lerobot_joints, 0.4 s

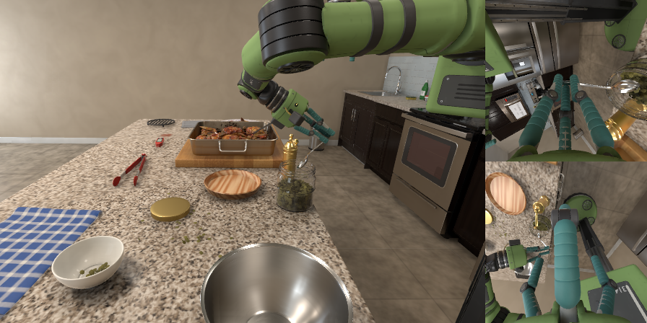R joints 109 15 -80 93 -71 103 -97, 413 1 404, 0 0 -100, 0 -100 0, 102. L joints 84 59 -103 101 140 -85 9, 317 169 227, -63 -55 -55, 8 65 -75, 15. Torso joints 917. Camera 17 795 403, 65 -67 -36, -72 -69 1
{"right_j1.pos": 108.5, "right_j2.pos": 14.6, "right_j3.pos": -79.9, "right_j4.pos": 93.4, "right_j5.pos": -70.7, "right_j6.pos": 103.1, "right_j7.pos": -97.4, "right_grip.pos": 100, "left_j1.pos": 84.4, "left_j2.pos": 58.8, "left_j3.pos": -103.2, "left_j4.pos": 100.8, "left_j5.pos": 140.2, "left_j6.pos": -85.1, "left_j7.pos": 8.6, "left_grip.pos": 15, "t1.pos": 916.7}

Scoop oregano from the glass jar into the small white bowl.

{"right_j1.pos": 108.6, "right_j2.pos": 14.7, "right_j3.pos": -79.9, "right_j4.pos": 93.5, "right_j5.pos": -70.7, "right_j6.pos": 103.1, "right_j7.pos": -97.3, "right_grip.pos": 100, "left_j1.pos": 73.0, "left_j2.pos": 51.4, "left_j3.pos": -103.1, "left_j4.pos": 82.6, "left_j5.pos": 146.6, "left_j6.pos": -89.6, "left_j7.pos": -2.9, "left_grip.pos": 0, "t1.pos": 916.8}
